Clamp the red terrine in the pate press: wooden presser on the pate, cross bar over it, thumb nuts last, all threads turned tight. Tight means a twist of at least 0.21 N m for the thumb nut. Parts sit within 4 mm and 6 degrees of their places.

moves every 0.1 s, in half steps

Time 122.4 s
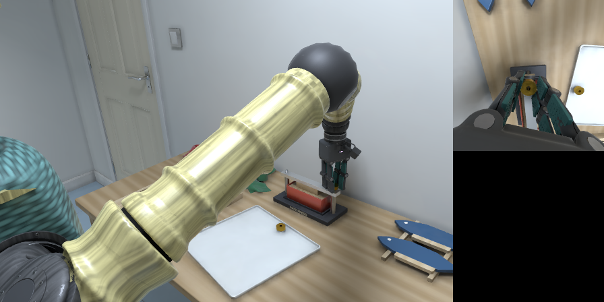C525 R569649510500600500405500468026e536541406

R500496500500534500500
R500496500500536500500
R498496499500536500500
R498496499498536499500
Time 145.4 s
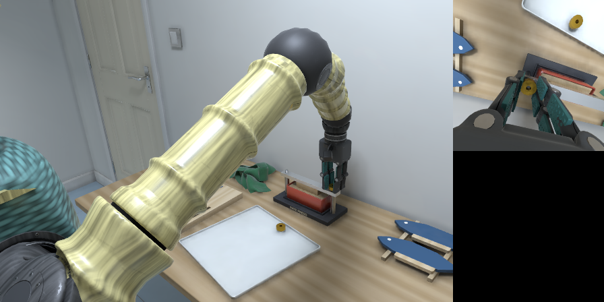C525 R569649510499600500435499576025e527535413

hold
hold
hold
R501496498501522498500
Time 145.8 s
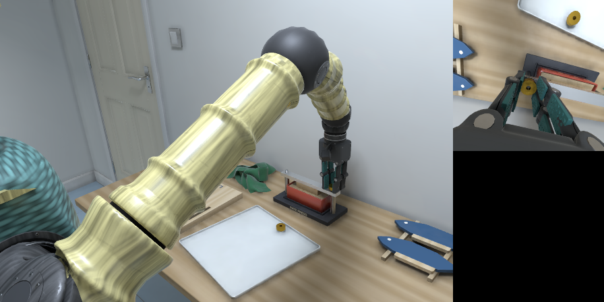C525 R569649510500600500439500579025e526534414

R501496498501546498500
R500496500500554500500
R500496500498554499500
R500496500498554499500e482494513
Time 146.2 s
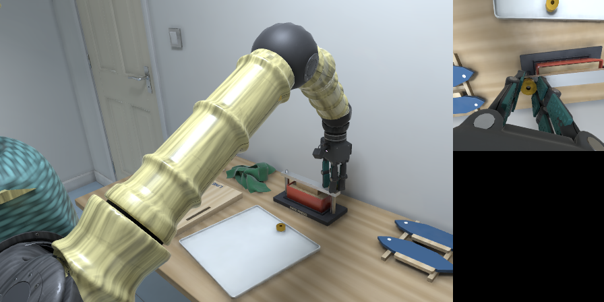C525 R569649510500600500473500596025e522533417

R501496498501554498500
R501496498501554498500
R501496498499554498500
R500496500498554499500
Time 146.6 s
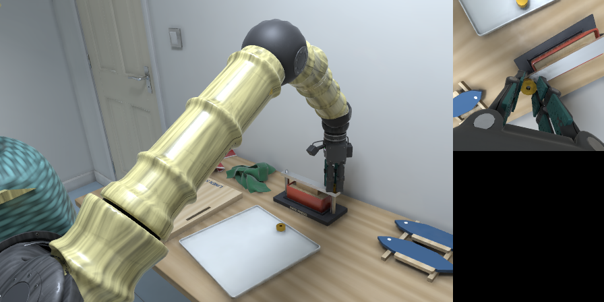C525 R569649510500600500513500599025e518531420

R500496500498554499500
R500496500498554499500
R501496498499554498500
R500496500499554498500e480496513
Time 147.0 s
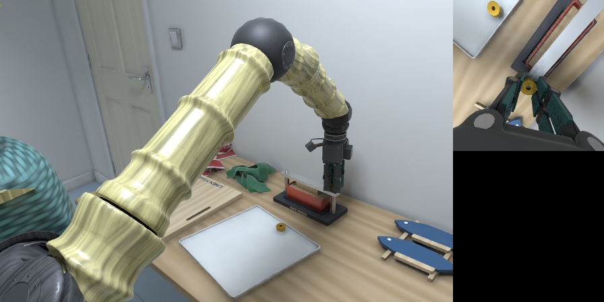C525 R569649510500600500546500589025e513530424

R501496498501554498500
R500496500500554500500
R500500500500484500500
hold
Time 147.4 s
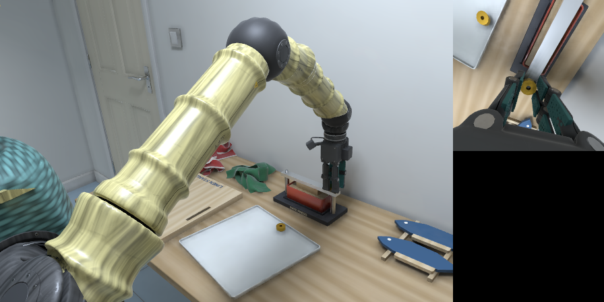C525 R569649510500600500558500582026e511530425

R501500498500482500500
hold
hold
R500500500500530500500
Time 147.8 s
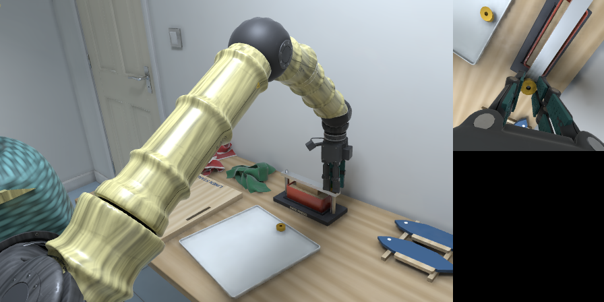C525 R569649510500600500558500581025e512530424

R500500500500556500500
R500500500498544499500
hold
hold
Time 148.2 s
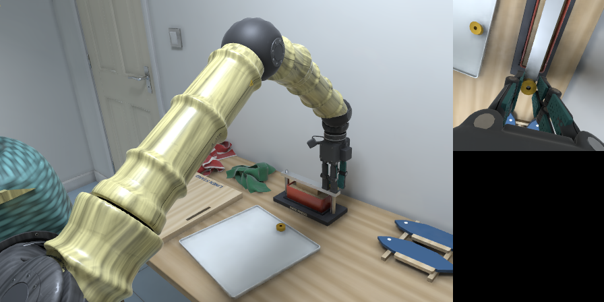C525 R569649510500600500575500566027e509530427

R500500500500504500519
hold
hold
hold
hold
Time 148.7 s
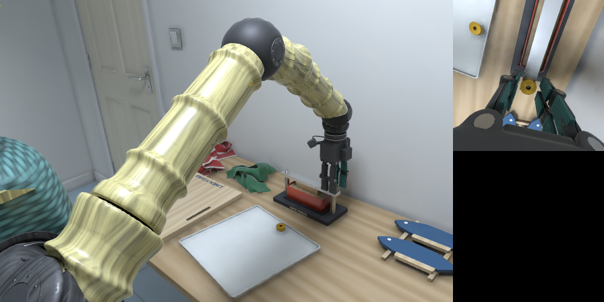C525 R569649510500600500576500565045e509530427

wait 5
R498500499
hold
hold
hold
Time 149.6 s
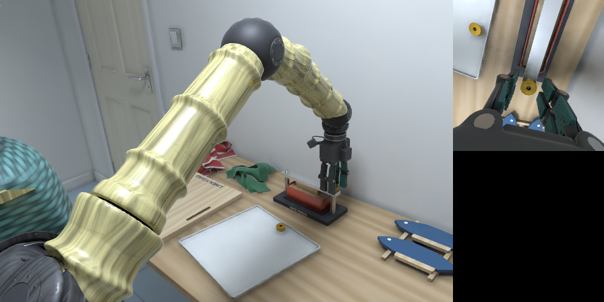C525 R569649510500600500576500564046e509530427

R496478499500498500500
R490456497500492500503
R475448493500478500500
R460460488500468500500
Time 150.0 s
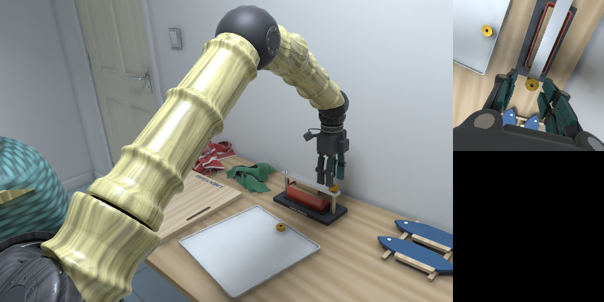C525 R565641509500600500569500573049e507525424

R448476485500462500500e491454473
R442490483500460500500
R441500481500460500500
R439508480499462502500
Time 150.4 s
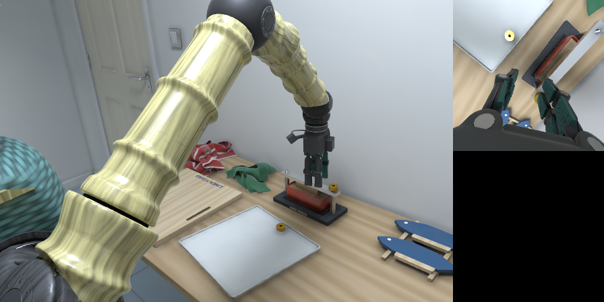C525 R553640505501600500545500589049e504516419

R440518483499462502500
R446526485499462502500
R448534485499460502500
R452540486500460500500
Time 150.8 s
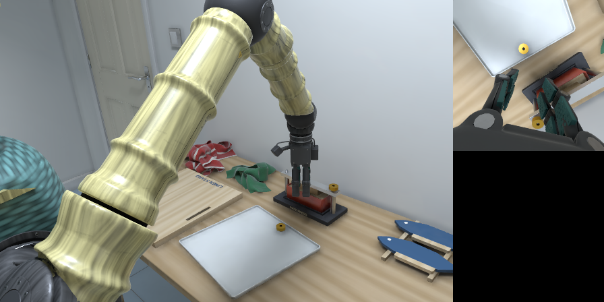C525 R541646502500600500517500599049e504513417

R456544487500462500500
R460548488500462500500
R463550490500462500500e518518501
R466552488500462500500
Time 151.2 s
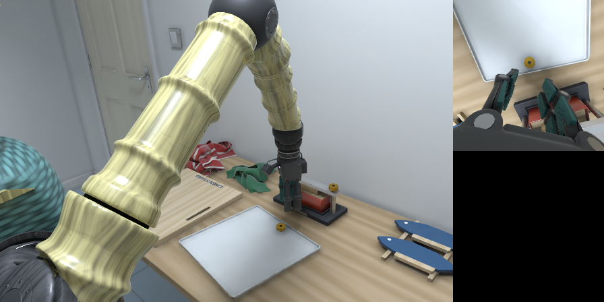C525 R534655500501600500492500600049e505515418

R467546491499464502500
R471538492499470502500
R485522496500484500500
R494508498500494500500
